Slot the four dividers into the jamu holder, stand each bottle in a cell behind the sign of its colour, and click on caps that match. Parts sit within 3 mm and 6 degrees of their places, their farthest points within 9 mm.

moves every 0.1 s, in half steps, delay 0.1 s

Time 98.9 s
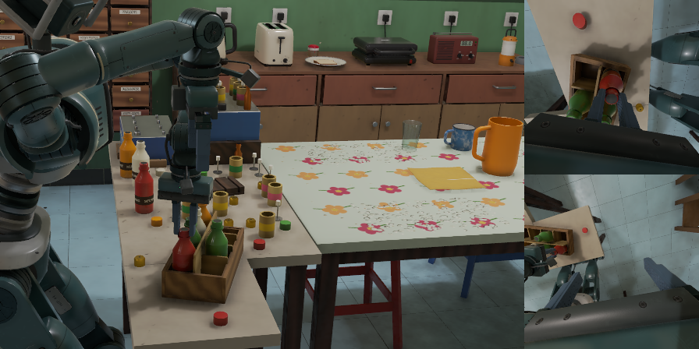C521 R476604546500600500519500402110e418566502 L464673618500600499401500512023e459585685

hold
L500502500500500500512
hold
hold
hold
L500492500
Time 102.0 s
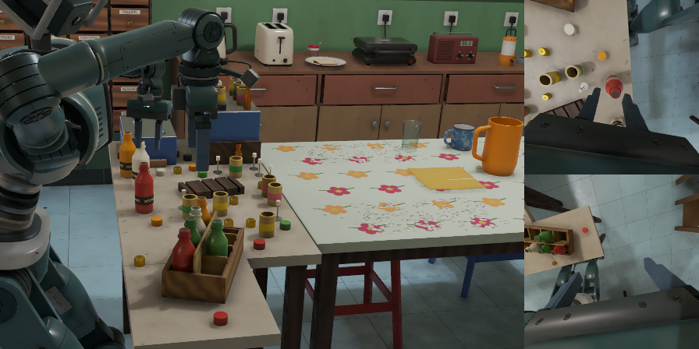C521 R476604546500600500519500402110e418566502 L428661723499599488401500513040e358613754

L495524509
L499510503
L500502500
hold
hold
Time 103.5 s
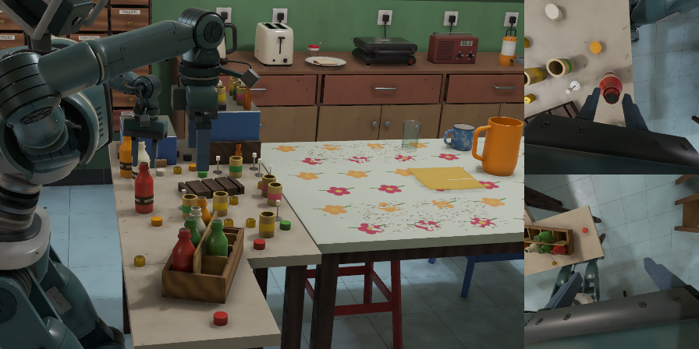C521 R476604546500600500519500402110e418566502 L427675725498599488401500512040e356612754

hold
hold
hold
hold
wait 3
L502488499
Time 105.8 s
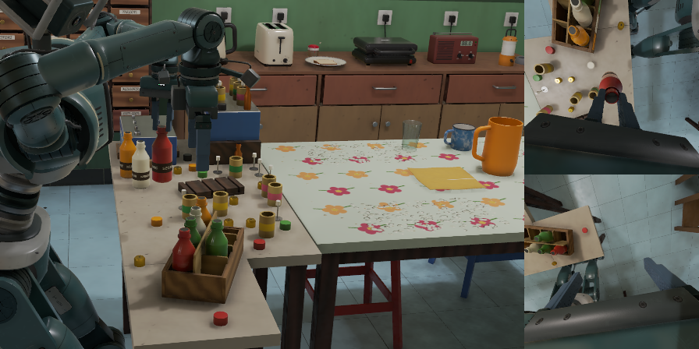C521 R476604546500600500519499402110e418566502 L443638691498599489401500513023e398588756

L548480405e602448444
L548480405e596454436
L549480407e588460428
L551482406e581468423
L550484404e575474419
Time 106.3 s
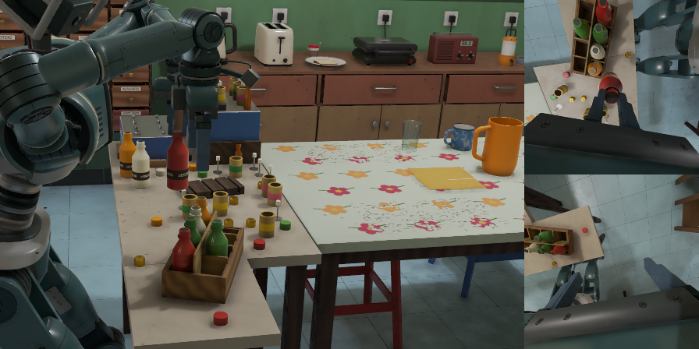C521 R476604546500600500519500402110e418566502 L457632663498599489401499512023e430572735

L548486405e567478416
L548490405e561484412
L550494404e555492410
L550502404e550500408
L548510407e544506409
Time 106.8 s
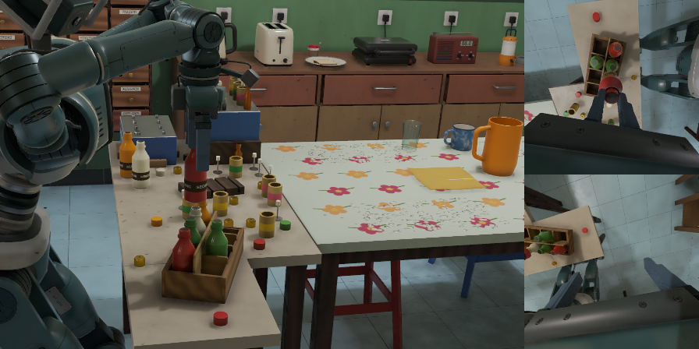C521 R476604546500600500519500402110e418566502 L469629639498599489401499512023e444568715

L544522418
L538536430
L527550450
L519558469
L511550486
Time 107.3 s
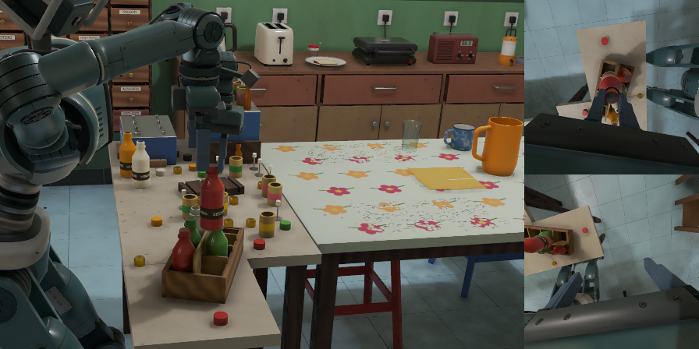C521 R476604546500600500519500402110e418566502 L479637618498599489401499512023e454573694

L505534496
L501516502
hold
hold
hold
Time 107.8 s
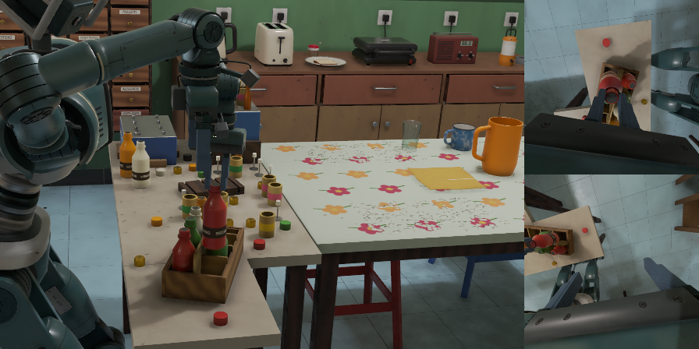C521 R476604546500600500519500402110e418566502 L480645616498599488401500512023e456577692

L499508498
L496518495
L494534496
L497546499
L500552500
L500554500
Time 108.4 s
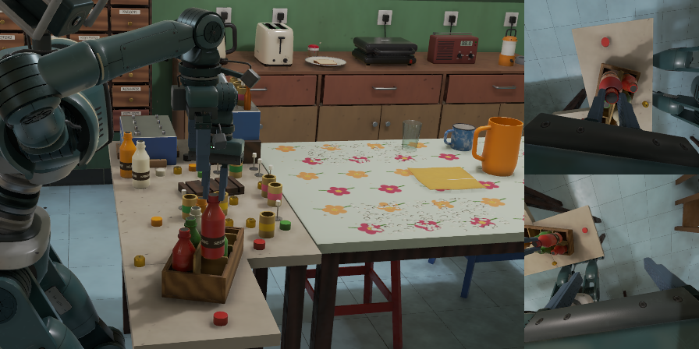C521 R476604546500600500519500402110e418566502 L480652615499599488401500512023e457581691

L498556501e507522492
L497558499e507522490
L500552500
L500546500
L500532500
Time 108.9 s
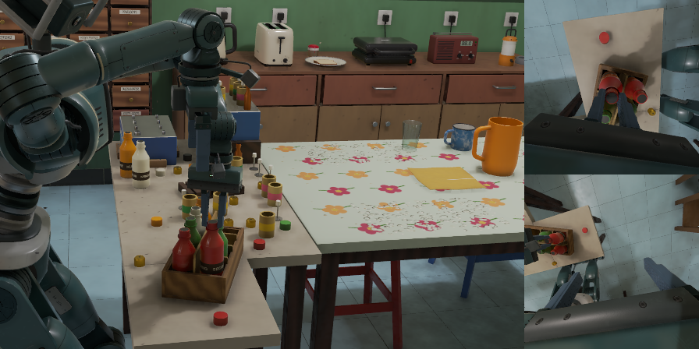C521 R476604546500600500519500402110e418566502 L480668615498599488401500512023e459588689

L498520501
L500508500
hold
hold
L500502500500500500512
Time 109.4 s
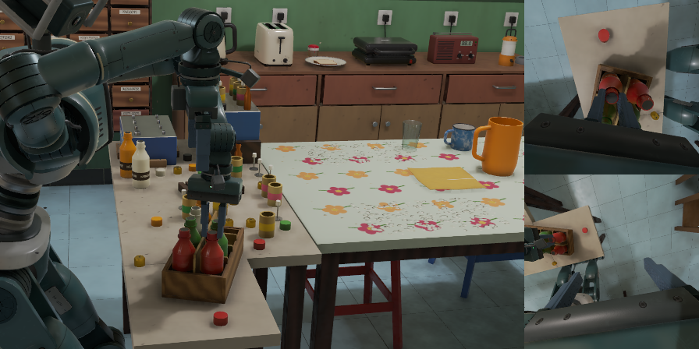C521 R476604546500600500519500402110e418566502 L480673615498599488401500512023e460591688

hold
hold
hold
L500494500
L500482500
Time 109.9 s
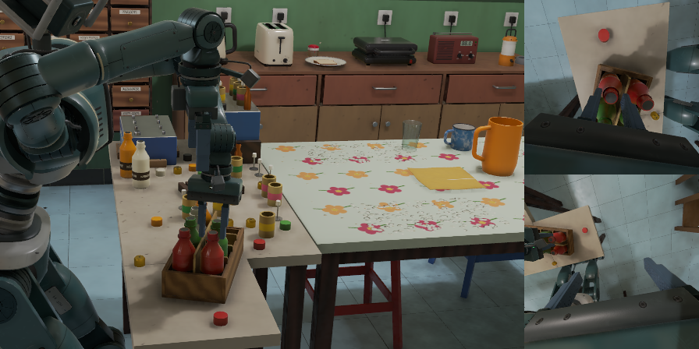C521 R476604546500600500519500402110e418566502 L480673615498599488401500512035e460591688

L501466506
L498456514
L494456536500498500500
L491462566502496499500
L488472589502494499500
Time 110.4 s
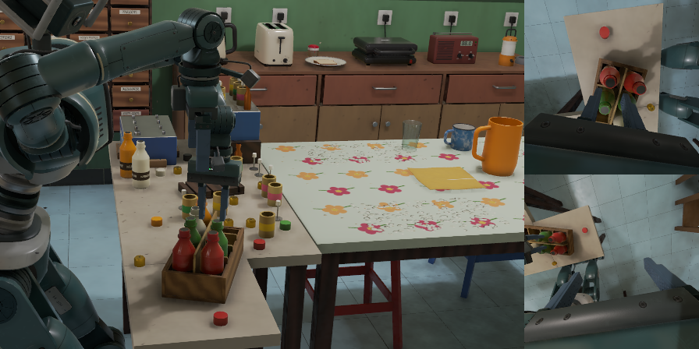C521 R476604546500600500519500402110e418566502 L479663621499599489401500511035e458585693

L484480600503494501500e466474588
L479486602503494501505e460476585
L477490603503494501500
L477494603503494501500
L475494604503494501500
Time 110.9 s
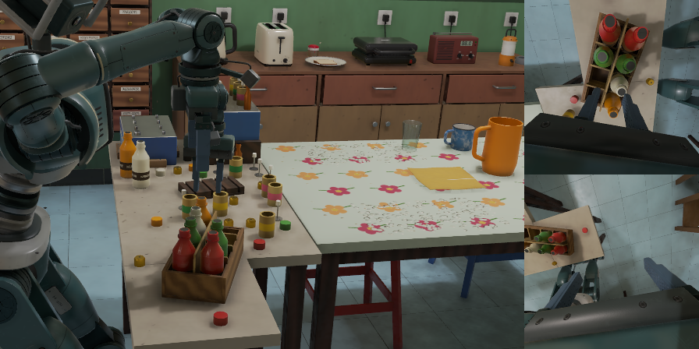C521 R476604546500600500519500402110e418566502 L474658649500600490400500505040e448579717

L473496603503494501500
L472498601503494501500e431498574
L470498602504494500500
L467498601504494500500
L465498600503494501500
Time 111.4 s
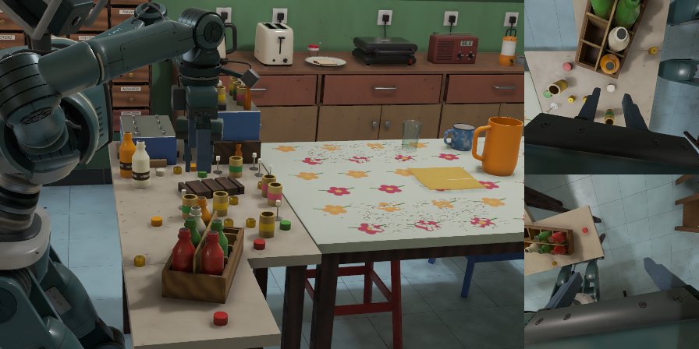C521 R476604546500600500519500402110e418566502 L466657677501600492400501499040e429579739

L465498600503494501500
L462498599503494501500
L459498598503494503500
L459498598505492502500
L457498597504492500500
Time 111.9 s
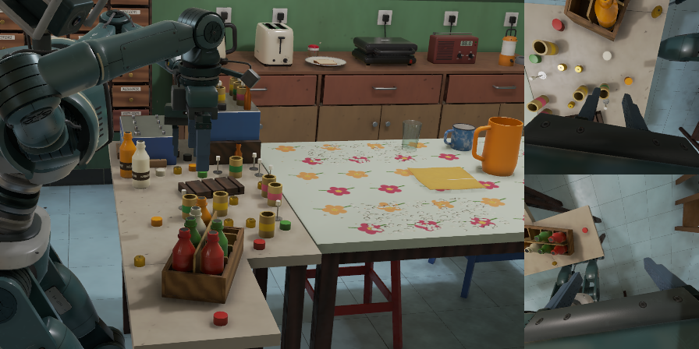C521 R476604546500600500519500402110e418566502 L456657704500600494400500494040e402587755

L455500598503494501500
L454498596503494501500
L452498595505494502500
L450498596505494502500
L447500595503492501500
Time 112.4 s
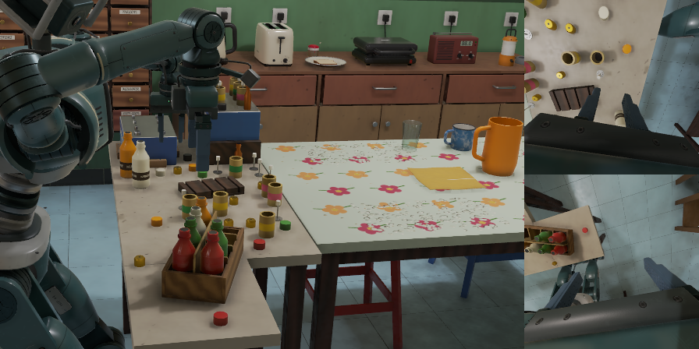C521 R476604546500600500519500402110e418566502 L443657730501600496401500488040e374603758

L446500593503492501500
L446502593505494502500
L444504592505494502500
L443508590503494501500
L440514589503494501500
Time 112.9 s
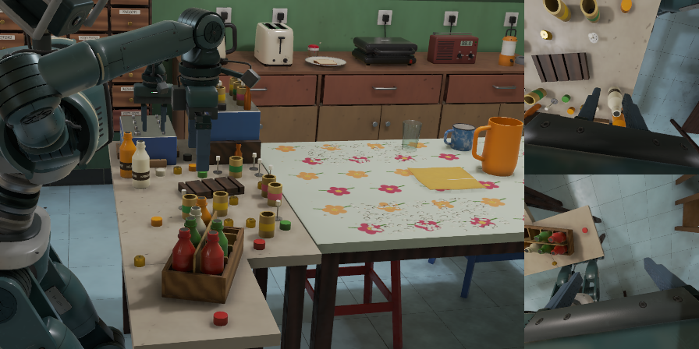C521 R476604546500600500519500402110e418566502 L426658758501600498402500481040e352617751

L444520579503494503500
L454528563503494501500
L471530542
L487530519
L498522505
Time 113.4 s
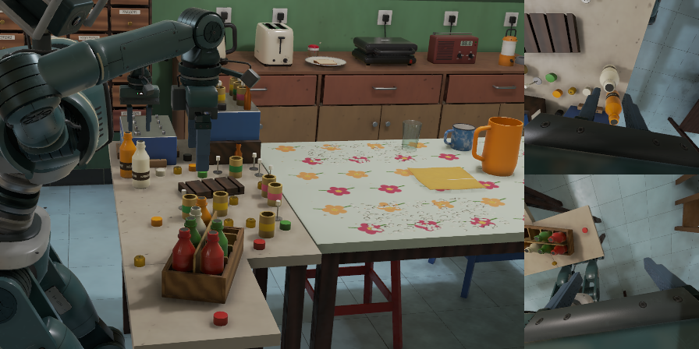C521 R476604546500600500519500402110e418566502 L416665772501600499403500477040e345619747

hold
hold
L500500500
hold
L502504499
L506512499
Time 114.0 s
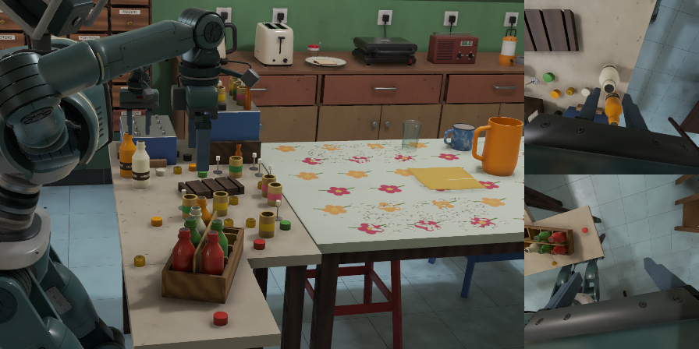C521 R476604546500600500519500402110e418566502 L416667772501600499403500477040e345618747

L508522498
L506530499501500502500
L504530498
L502526499
L500516500
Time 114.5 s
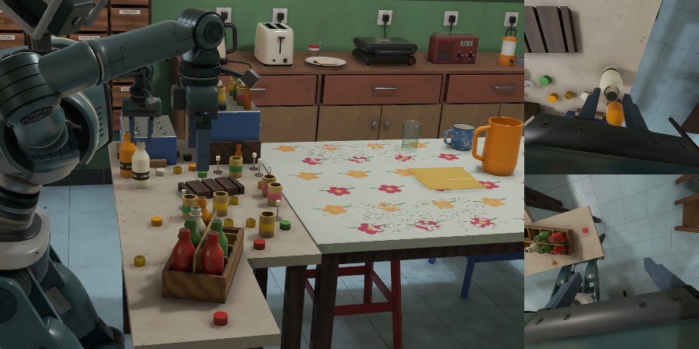C521 R476604546500600500519500402110e418566502 L418673772500600500403500477040e346617748

hold
hold
L500500500500500500460
hold
hold
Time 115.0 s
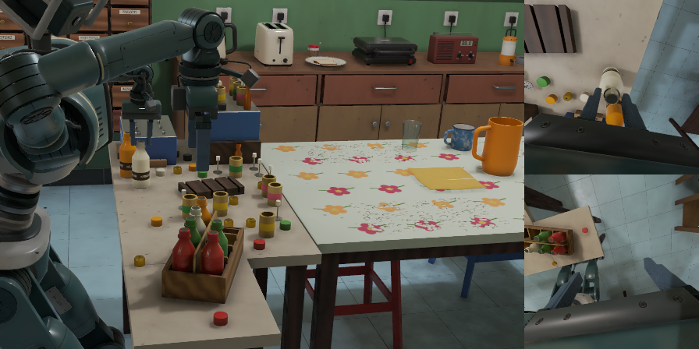C521 R476604546500600500519500402110e418566502 L418675772500600500403500477032e346617748

hold
hold
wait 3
L500486500
L500468500
L500442500
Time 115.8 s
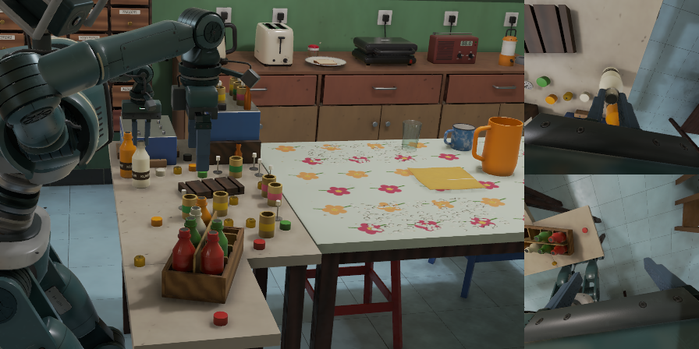C521 R476604546500600500519500402110e418566502 L418674772500600500403500477023e346617748

L502420499e503500503
L502414499
L506420493e510484508
L516434473e511472510
L529448449e515470513
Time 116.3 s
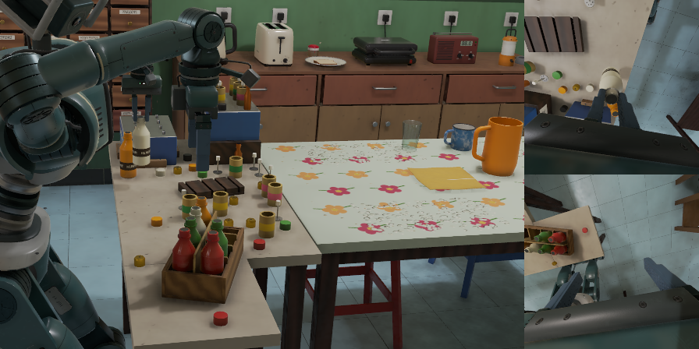C521 R476604546500600500519500402110e418566502 L418654771500600500403500478023e348615749

L541458426500500500500e527480516
L548466414
L550472408
L551476406
L551478406499500498500
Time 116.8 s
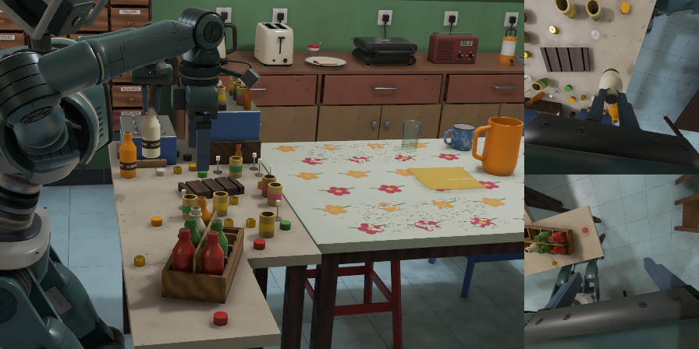C521 R476604546500600500519500402110e418566502 L429643751499600500403499478023e357609754

L551480406
L553482405
L555484404
L553484405e594456503
L551484406e600450493
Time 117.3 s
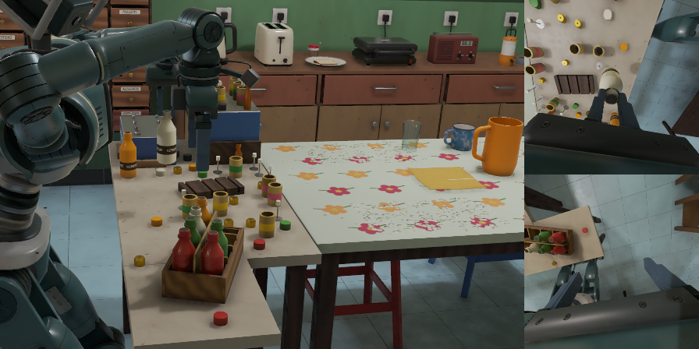C521 R476604546500600500519500402110e418566502 L444637722499600500403499478023e383598759

L551482406
L552486403499500498500
L554484402
L552484403
L553486405
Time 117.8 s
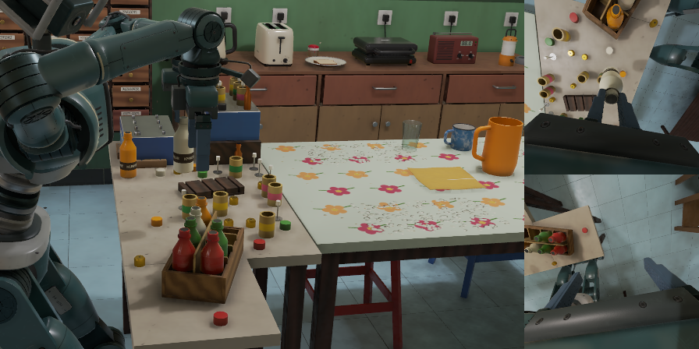C521 R476604546500600500519500402110e418566502 L456633698500600500403500478023e407588754

L553488405e593462439
L553490405
L551494406
L550500404
L551506406
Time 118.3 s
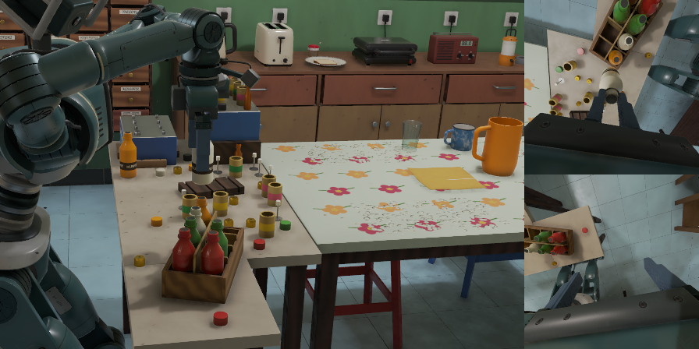C521 R476604546500600500519500402110e418566502 L470631672500600500403500477023e433580736

L549518411
L544530420
L534544440
L522552461
L511548482
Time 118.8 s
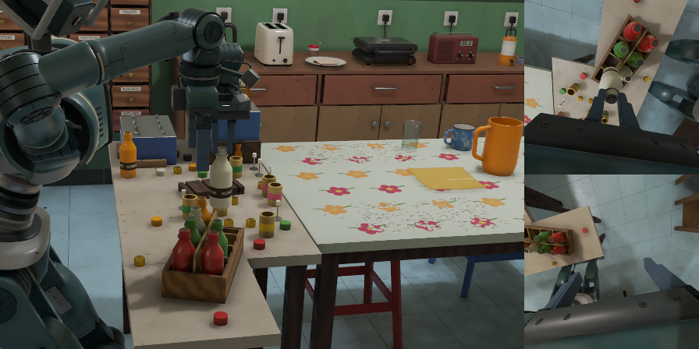C521 R476604546500600500519500402110e418566502 L482637649500600500403500477023e449582716

L504534494
L501516502
L501504502
hold
hold
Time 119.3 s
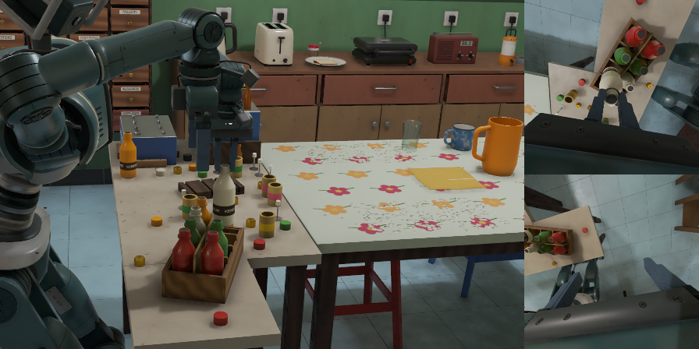C521 R476604546500600500519500402110e418566502 L484645646500600500403500477023e451585714

L500502496503500501500
L498510492503500503500
L499528494
L499544498
L500550500
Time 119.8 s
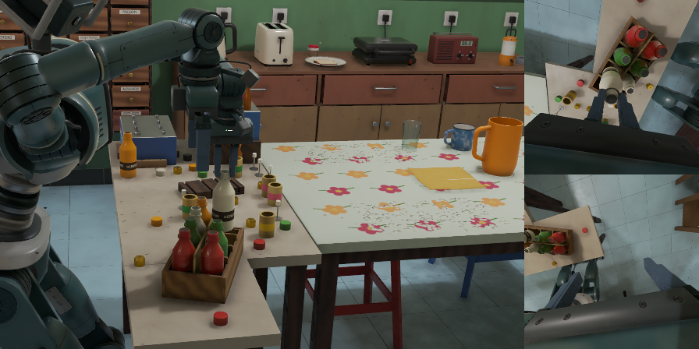C521 R476604546500600500519500402110e418566502 L484649645499600501403499477023e453587712

L499552498
L499556498
L498558501
L498552501
L500544500
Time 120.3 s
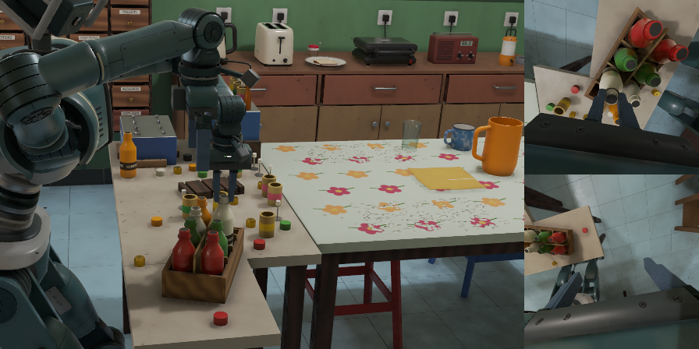C521 R476604546500600500519500402110e418566502 L484666645499600501403499477023e455596712

L500532500
L500520500
L500508500
hold
hold
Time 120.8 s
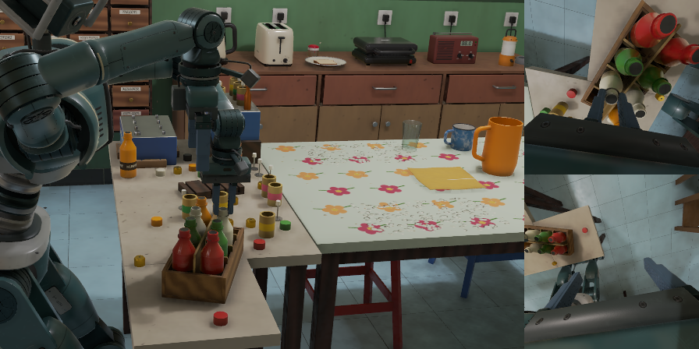C521 R476604546500600500519500402110e418566502 L484671645499600501403499477023e455599711

L500500500500500500512
hold
hold
hold
L500498500
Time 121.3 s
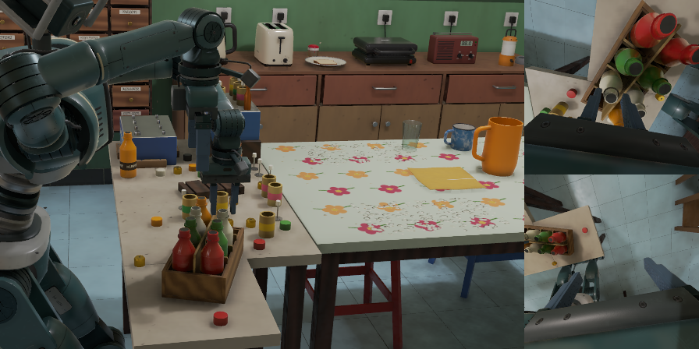C521 R476604546500600500519500402110e418566502 L484671645499600501403499477035e455599711

L500486500
L499472503
L491462515
L482458533
L470462558500498500500
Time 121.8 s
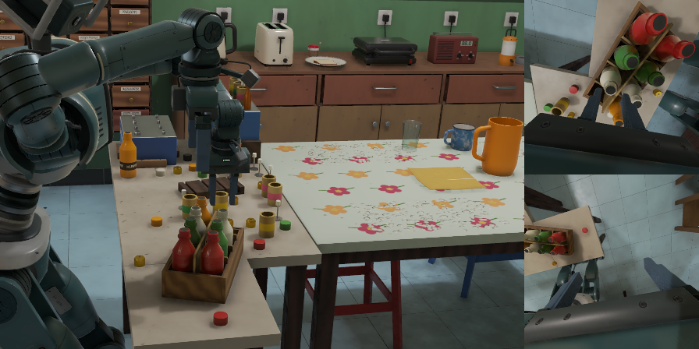C521 R476604546500600500519500402110e418566502 L483665647499600501403499477035e454596713

L457472579500496500500
L452480591
L447484595501498502505
L448490597501496502500e422494580
L448494597e413496578
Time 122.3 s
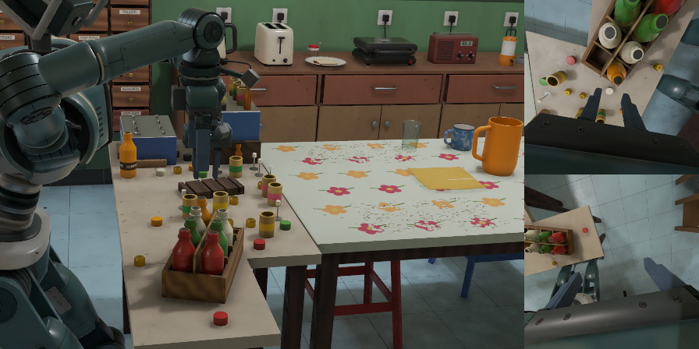C521 R476604546500600500519500402110e418566502 L470658670499600501403499475039e440592734

L448494597500496500500e402502574
L448496597
L447498595501498502500
L447498595501496502500
L448498597
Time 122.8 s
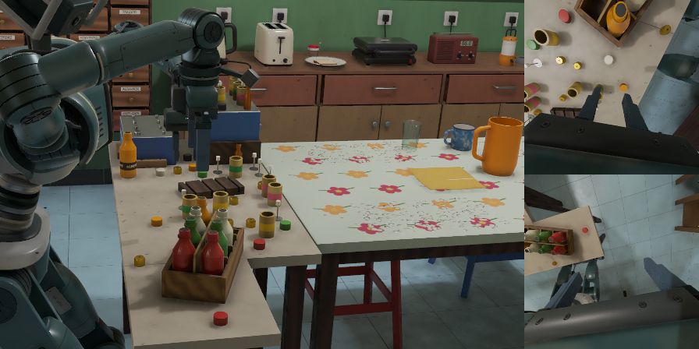C521 R476604546500600500519500402110e418566502 L456657696499600500404499472040e412594753

L446498598501496502500
L448498597
L448498597502496499500
L447498595
L447496595501496502500
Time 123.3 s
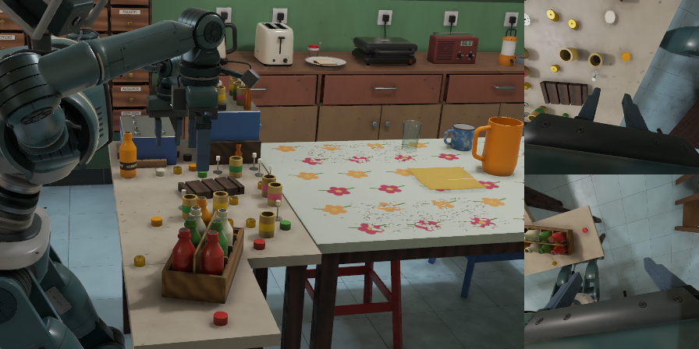C521 R476604546500600500519500402110e418566502 L442657723500600500405500469040e379602759

L448498597501496502500e408532478
L448498597e420534475
L448498597500496500500
L448500597
L448500597501496502500
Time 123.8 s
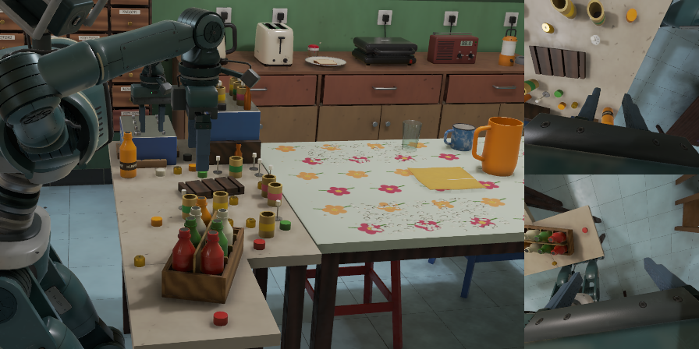C521 R476604546500600500519500402110e418566502 L426656752500600500406500465040e351611752

L447502595e462516480
L449504594500498500500e470514483
L450506596500496500500e482506489
L448510597e488502492
L452516591502498499500e494500496
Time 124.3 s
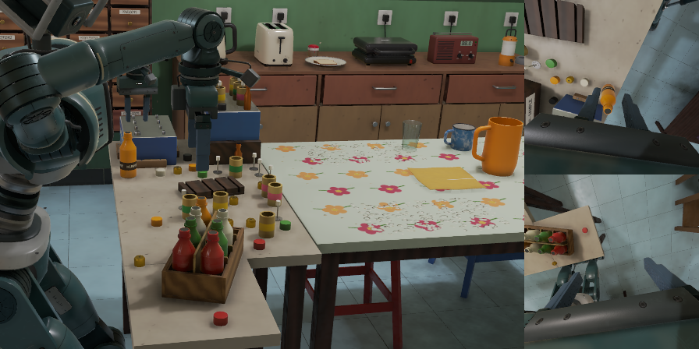C521 R476604546500600500519500402110e418566502 L412658779500600499407500463040e344614748

L458524577502498499500e497502497
L468532559e500500500
L483534534503498501500e500500500
L493528514e500500500
L499516503e500500500
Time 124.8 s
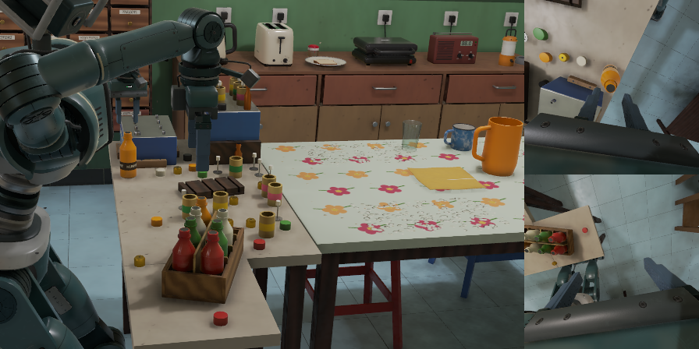C521 R476604546500600500519500402110e418566502 L404665792500600500408500461040e344614747

L500506500500500500500e500500500
Le500502500
hold
L502500499
L504508498
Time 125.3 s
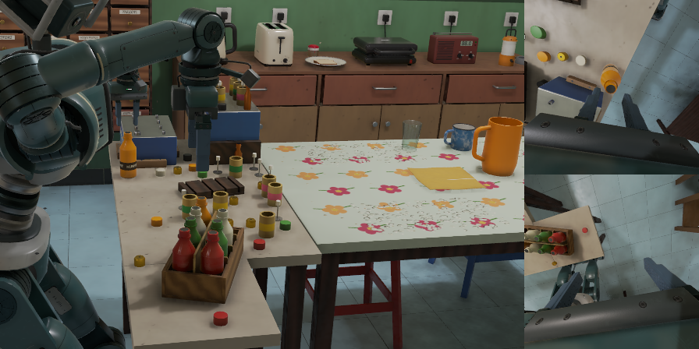C521 R476604546500600500519500402110e418566502 L404666792500600500408500461040e344614747

L504520498
L502530499
L500534500
L500530500
L500522500
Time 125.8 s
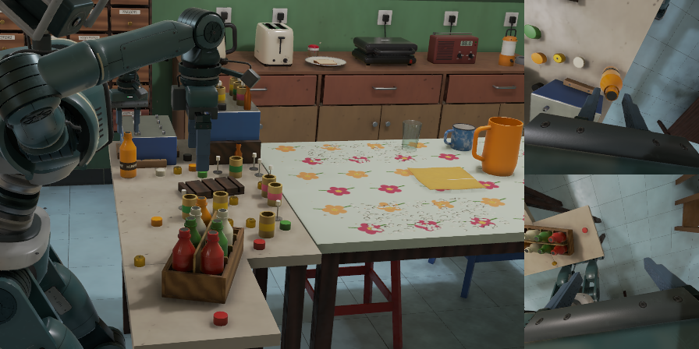C521 R476604546500600500519500402110e418566502 L405673792500600500408500461040e344614748

hold
hold
L500500500500500500460
hold
hold
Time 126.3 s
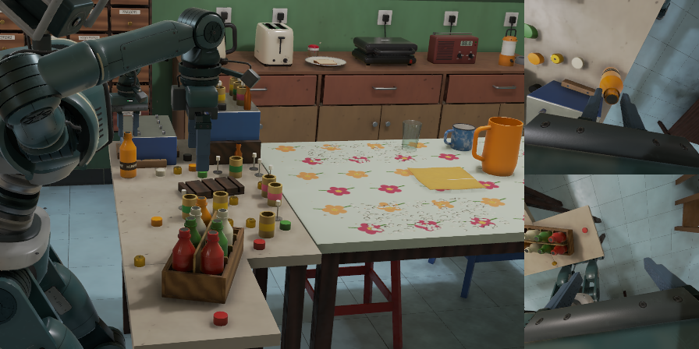C521 R476604546500600500519500402110e418566502 L405675792500600500408500461029e344614748

hold
hold
hold
L502486499
L503468501e499504498
L501442502e499504498
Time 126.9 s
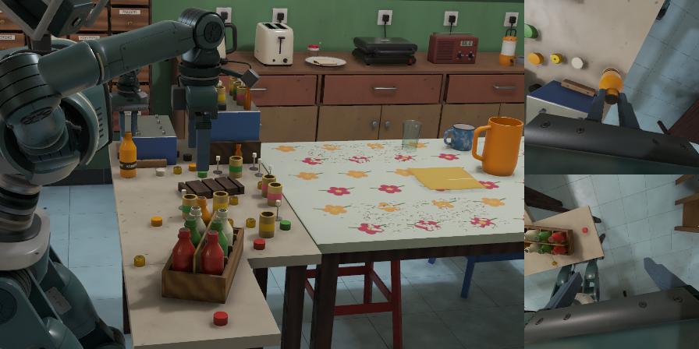C521 R476604546500600500519500402110e418566502 L405674792500600500408500461023e344614748

L500420500e500498500
L501412497e503494503
L506416493e504484505
L518432476e505474506
L531448453e505470506
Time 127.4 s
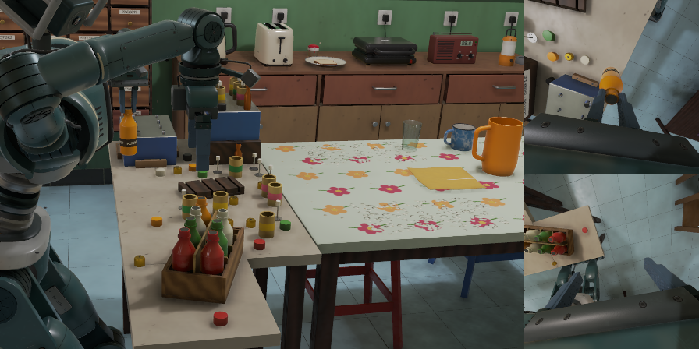C521 R476604546500600500519500402110e418566502 L405654792500600500408500461023e345613748

L545458431e505466506
L554466418
L558472411
L557476410
L557480410
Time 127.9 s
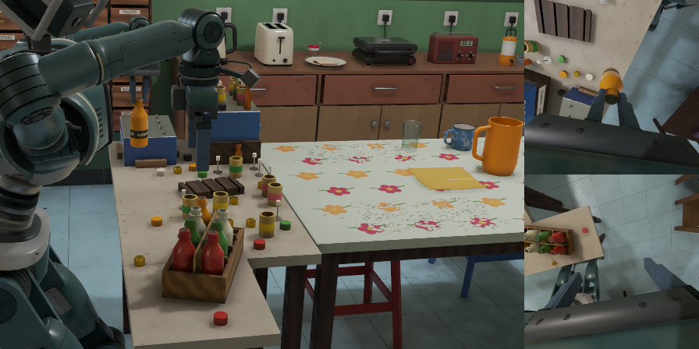C521 R476604546500600500519500402110e418566502 L417643772500600500408500461023e348606750

L559482409
L559484409499500498500
L559484409
L559484409
L559486409
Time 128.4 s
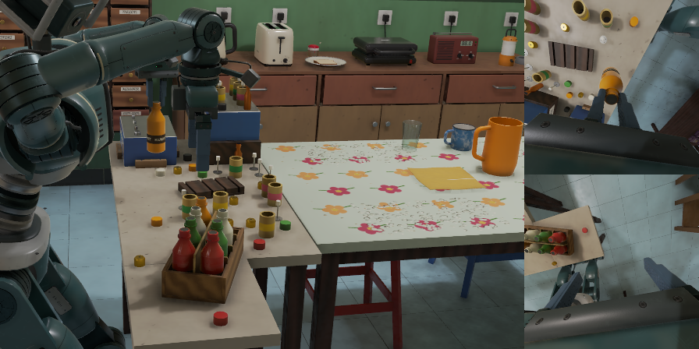C521 R476604546500600500519500402110e418566502 L433638747500600500408500461023e361604756

L558486407
L559486409e596480506
L559486409e601474499
L559486409e602470492
L558484407
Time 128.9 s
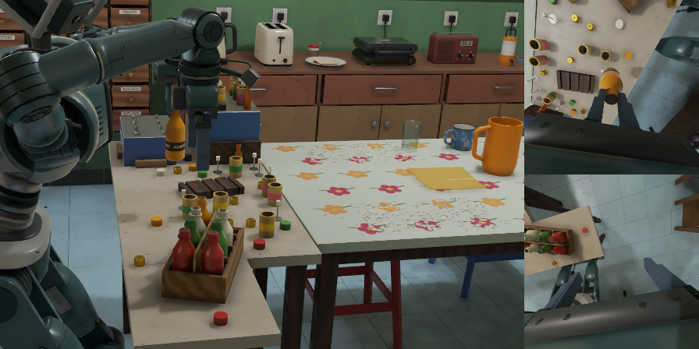C521 R476604546500600500519500402110e418566502 L449634722499600500408499461023e387599759

L556484408
L558488407499500498500
L559490409
L559492409
L558496407
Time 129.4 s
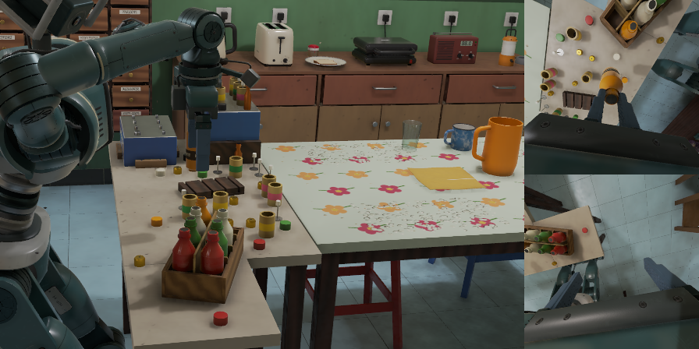C521 R476604546500600500519500402110e418566502 L465630696500600500408500461023e416593751

L558502407e587482435
L557508410e577484433
L554518413
L548530423
L537544443
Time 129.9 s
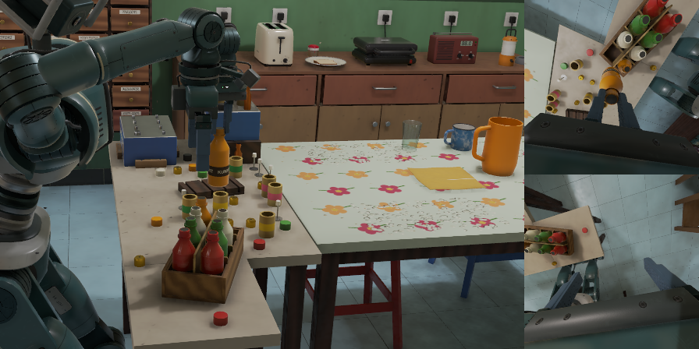C521 R476604546500600500519500402110e418566502 L482633669499600500408499461023e443590730

L524554462
L511548482
L504534494
L500518500
hold
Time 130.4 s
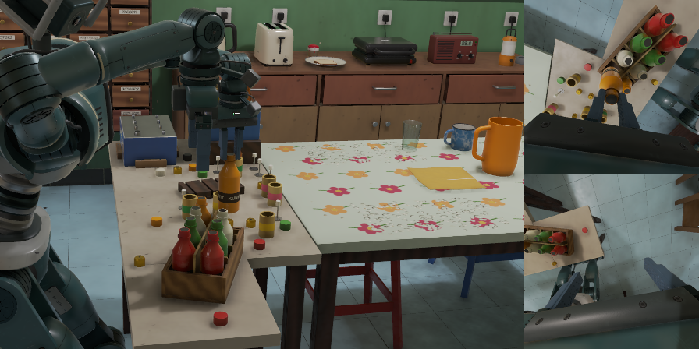C521 R476604546500600500519500402110e418566502 L486644661500600500408500461023e447595725

hold
hold
hold
L497506499499500498500
L495518498
L497534499
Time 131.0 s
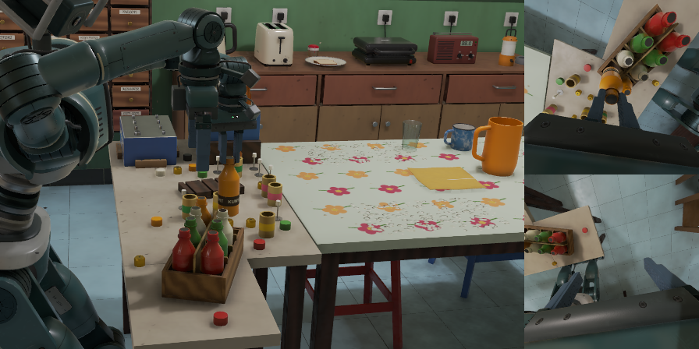C521 R476604546500600500519500402110e418566502 L486647661501600499408500461023e447596726

L500546500
L498554501
L497554499
L499556498
L500558500
